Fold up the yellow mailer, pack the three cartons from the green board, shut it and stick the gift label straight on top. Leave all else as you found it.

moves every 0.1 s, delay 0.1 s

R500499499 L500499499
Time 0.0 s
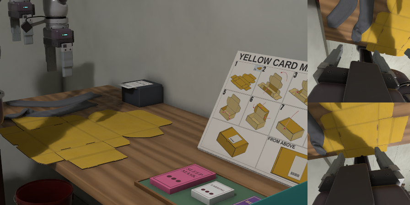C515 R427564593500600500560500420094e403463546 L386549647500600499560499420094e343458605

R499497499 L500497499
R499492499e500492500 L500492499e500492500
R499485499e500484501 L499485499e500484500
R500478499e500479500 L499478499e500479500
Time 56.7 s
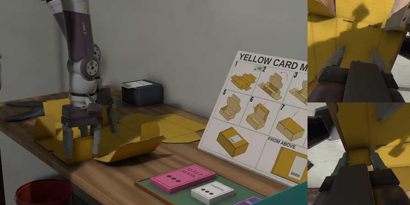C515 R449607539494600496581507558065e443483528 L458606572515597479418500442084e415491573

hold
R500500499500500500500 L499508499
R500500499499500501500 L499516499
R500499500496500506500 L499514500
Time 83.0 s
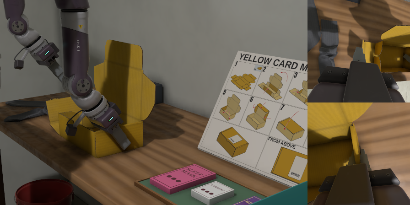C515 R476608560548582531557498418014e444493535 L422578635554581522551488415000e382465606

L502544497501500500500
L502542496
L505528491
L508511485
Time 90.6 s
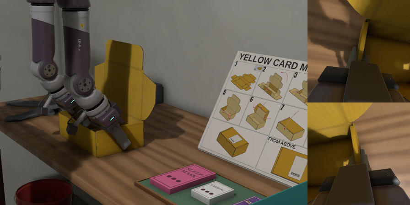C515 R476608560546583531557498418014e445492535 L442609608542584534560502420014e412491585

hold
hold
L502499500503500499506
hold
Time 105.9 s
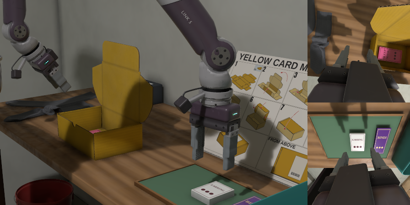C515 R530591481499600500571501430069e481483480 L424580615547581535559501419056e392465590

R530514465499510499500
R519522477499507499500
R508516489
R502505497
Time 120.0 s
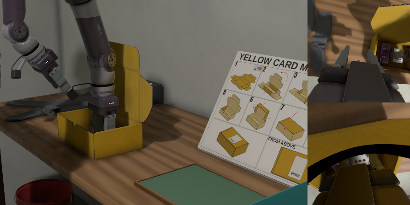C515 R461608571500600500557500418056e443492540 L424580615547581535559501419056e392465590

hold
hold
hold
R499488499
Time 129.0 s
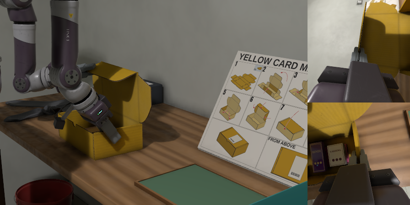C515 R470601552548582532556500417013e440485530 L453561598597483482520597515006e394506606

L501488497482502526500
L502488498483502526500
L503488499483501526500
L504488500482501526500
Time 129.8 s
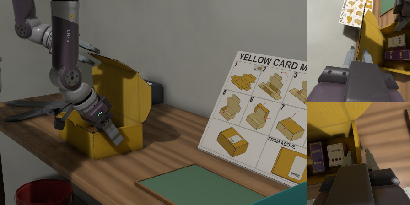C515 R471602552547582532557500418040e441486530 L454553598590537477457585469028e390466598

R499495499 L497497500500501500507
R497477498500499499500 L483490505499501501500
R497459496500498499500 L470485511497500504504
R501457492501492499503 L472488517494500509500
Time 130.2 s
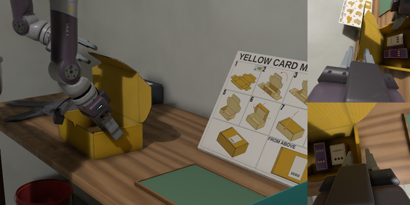C515 R470595552547582533558500418040e440482529 L449551600589539475455584468039e387463598

R507464489502484499500 L482494522490501514500
R515473485503476498500 L492500527487501520500
R520480482505471498500 L498503531486500523500
R520482480505469498500 L500504532485500524500
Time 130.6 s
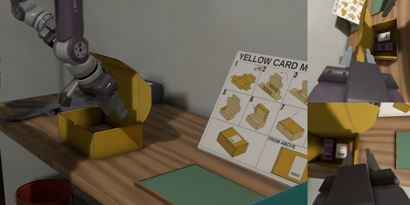C515 R473581547538579548578501437043e444468516 L442549610578553467438565456039e380458601

R518481480505469498500 L499506529485500523503
R517482482505469498500 L501513524484500522500
R517483487506469498500 L505521517483501521500
R519485498506469499500 L509531510481501520500
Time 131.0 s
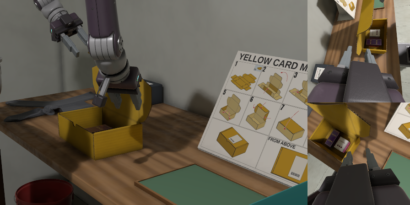C515 R481573540513574566598501479043e458464498 L443553622558566451421528445042e384463608

R521488509505468500500 L511536505482501517500
R521489517505468500500 L508525501489500510500
R520489520505469501500 L503509499496500503500
R519488520505469501500
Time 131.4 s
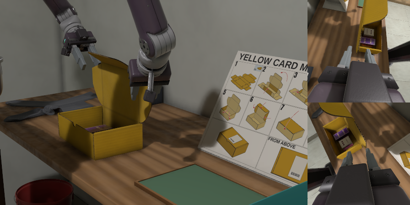C515 R490568546480568570596501526043e469467494 L447565625543564437418500443042e392484616

R517490519505471500500 L499499497
R506501517503482500500 L503506492
R494512517 L508513486
R488516516 L510515483
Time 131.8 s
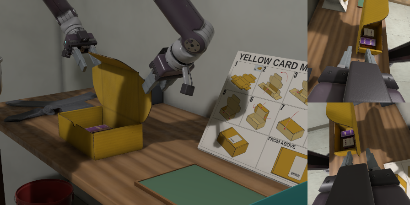C515 R495566554456565562582501558043e476479500 L448567623543564437417500444042e393484616

R488514514 L509514483
R492508508 L505508489
hold
hold
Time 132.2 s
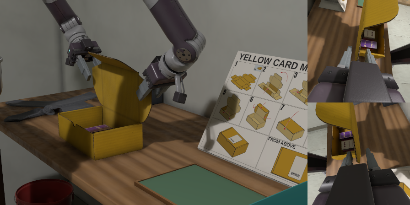C515 R492572559456565562582500557043e475483504 L451572617543564436417500444042e397487614

hold
hold
R499499500500500500497 L500499499500500500497
hold
R499499499500500500497 L499499499500500500497
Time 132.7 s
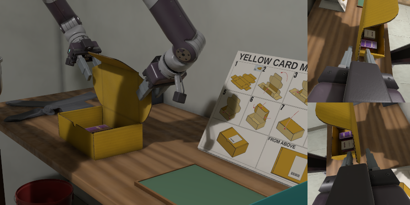C515 R492571559456565563582500557040e475483504 L451572617543564437417500444039e397487614

R499499499500500500497
R499499499500500500497 L499499500500500500497
R499499499500500500497
R500500499500500500497 L499499499500500500497
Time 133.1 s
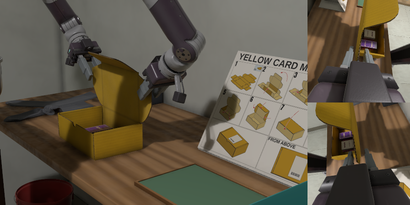C515 R492571559456565563582500557034e475483504 L451572617543564436417500444033e397487614

R500500499500500500497
R499499499500500500497 L499499499500500500497
R499498499500500500497
R499499499500500500497 L499499499500500500497
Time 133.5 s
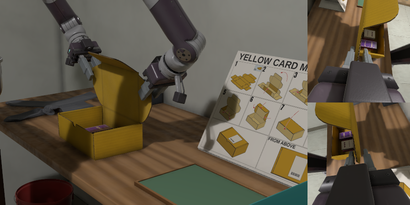C515 R492572559456565562582501557028e475483504 L451572617543564436417500444027e397487614

R499499500500500500497
R499499500500500500497 L500499499500500500497
R499499499500500499497
R500499499501500499497 L499499499500500500497
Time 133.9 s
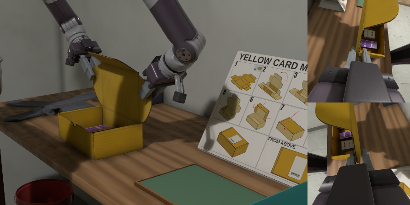C515 R492572559456565562582501557022e475483504 L451572617543564436417500444021e397487614

R499499499501500500497
R499499499500500500497 L499499499501500500497
R499499499500500500497
R499499499500500500497 L499499499500500500497
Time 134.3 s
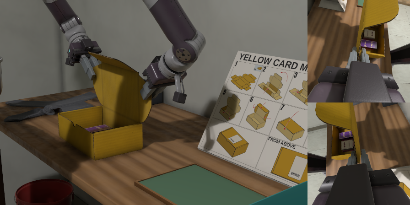C515 R492571559457565563582500557016e475483504 L451572617543564437417500444015e397487614

R499500499500500500497
R499499499500500500497 L499499500500500500497
R499499499500500500497
R499499499500500500497 L500499499500500499497
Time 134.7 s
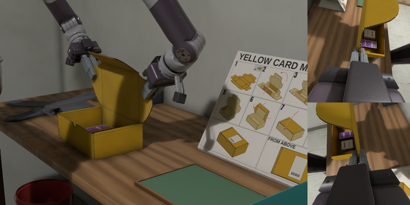C515 R492571559457565563582500557010e475483504 L451572617543564437417500444008e397487614

hold
R499499500500500500497 L499499499500500500500
hold
R499499500500502500500 L499499498500498500500
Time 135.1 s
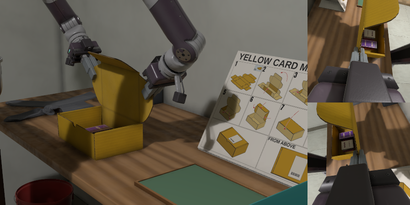C515 R492572559456565563582500557006e475483504 L451572618543564437417500444007e397487614

R497499498500510500500 L498499496500489500500
R493499497500520500500 L496499494500480499500
R491499496500524500500 L494499492500476499500
R490499497500525500500 L494499491500475500500
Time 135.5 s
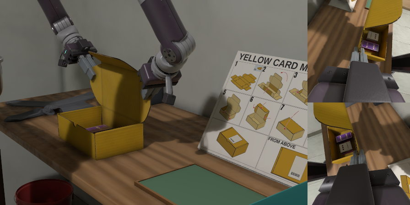C515 R490571558470565570592500540006e473478503 L450572617556564447431501428007e394482613

R490499499500525500500 L496499491499475500500
R490499500500525500500 L497499491499475500500
R490500500500525500500 L498500490500475500500
R490500501500524500500 L498500490500476501500
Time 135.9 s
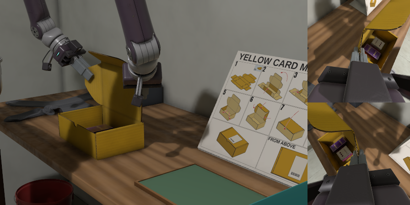C515 R487571557498564577600500502006e467471502 L448572614572563471463500407007e391473609

R490500502500524500500 L498500489500476501500
R490499503500524500500 L499499489500476501500e510491480
R490499503500525500500 L500500489500476501500
R490500504500524499500 L501500490500476501500
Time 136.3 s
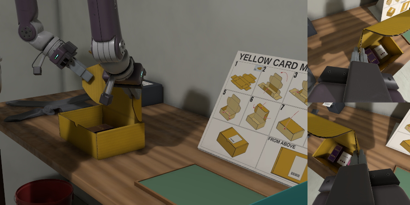C515 R484571558526565572594500466006e458467507 L447571610577564499499499400007e392468601

R491500505500524499500 L501500490501475501500
R491499505500525499500 L502500490501476500500
R491499505501524499500 L502500490501476500500
R491500505502524498500 L501500490501476499500
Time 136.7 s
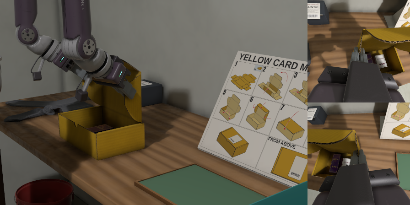C515 R481572559551564557575500433006e446467517 L448572607572564527536499407007e399467589

R490502503504521496500 L499502489503480496500
R488504500505516493500 L496504489505485494500
R486507495507509489500 L492507489507491490500
R486510492510502486500 L488509489509498487500
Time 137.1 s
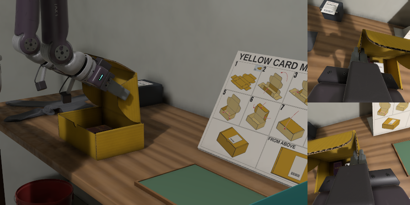C515 R477573560570557544553500415006e434471527 L447573603566556550561498420007e408471575

R486512491511499485500 L487512490510501486500
R487514491510498485500 L487513491510502486500
R489515491509497485500 L488514491510503486500
R490515492508497486500 L489514492510503487500
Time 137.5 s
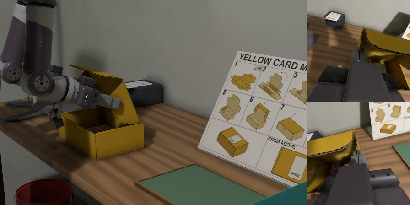C515 R472578556579533551554501416006e428489534 L442578600576533556560498420007e413490572

R493509495505498491500 L493509495507502492500
R496503497
L499500498
hold
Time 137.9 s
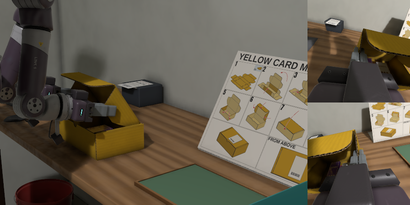C515 R470581555581521554556500417006e426502535 L440581598580521556558499418006e413505571

L499500498500500500522
hold
hold
hold
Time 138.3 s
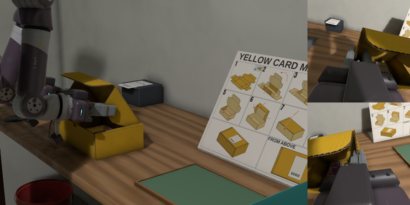C515 R470581555581521555556500417006e426502535 L440582598580521556558499418028e413505571

L497498498500500500505
L483495490500503500500
L471492483500506500505e485501506
L475494491500513500500e466499539
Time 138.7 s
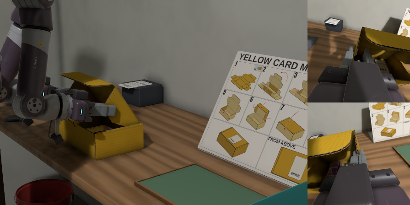C515 R470581555581521555556500417006e426502535 L435580595581521554555499417038e412505571

L486496502500520500500e445495571
L491496508500525499505e430490577
L491494510500530498500
L490494510501534499506
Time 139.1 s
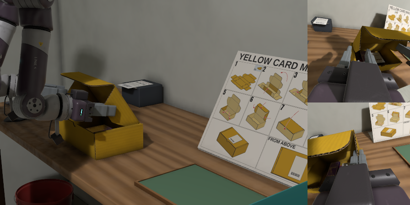C515 R470581555581521555556500417006e426502535 L429579596594521527529497404043e392503593

L489494510501536501500
L489493510500537505509
L494489507499535513500
L500483504499532520509
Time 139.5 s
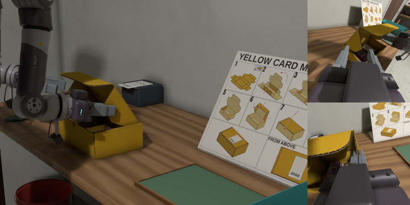C515 R470581555581521555556500417006e426502535 L425576600594525477478496403058e370495611

L503478502498531524500
L504475502498530526510
L503474503499529526500
L503474504499529525508
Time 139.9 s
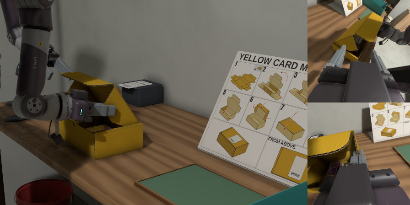C515 R470581555581521555556500417006e426502535 L427567601562551440442478422077e377477611

L505475501499527523500
L509477496499524521505
L518482483499516514500
L529488469500507506504
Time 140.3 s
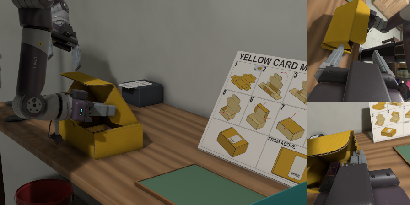C515 R470581555581521555556500417006e426502535 L430557601518562424428455447090e390471607

L534496462500502501500
L534504462
L532518467500500498500
L530531472501500497490
